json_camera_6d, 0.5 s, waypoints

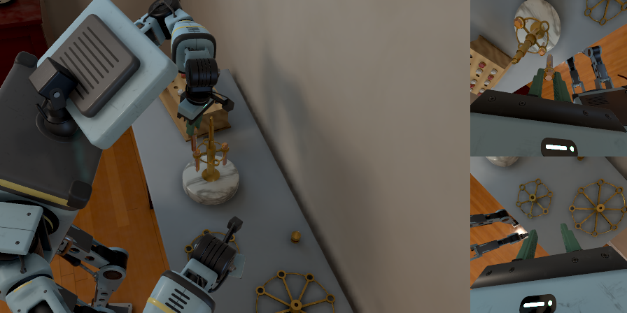R -30 256 1115, 6 30 95, 97 21 -12, 46. L -117 -81 1329, -17 61 77, -52 61 -60, 20. Base. Camera 1220, 5 -67 -74
{"right": {"position": [-0.030, 0.256, 1.115], "rotation": [0.237, -0.932, 0.275, 0.970, 0.210, -0.124], "gripper": 0.046}, "left": {"position": [-0.117, -0.081, 1.329], "rotation": [0.837, 0.501, -0.218, -0.521, 0.611, -0.596], "gripper": 0.020}, "base": [0.000, 0.000, 0.000]}

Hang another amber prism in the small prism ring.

{"right": {"position": [-0.030, 0.255, 1.115], "rotation": [0.237, -0.932, 0.274, 0.970, 0.210, -0.124], "gripper": 0.046}, "left": {"position": [-0.054, -0.060, 1.343], "rotation": [0.735, 0.599, -0.317, -0.662, 0.535, -0.525], "gripper": 0.000}, "base": [0.000, 0.000, 0.000]}
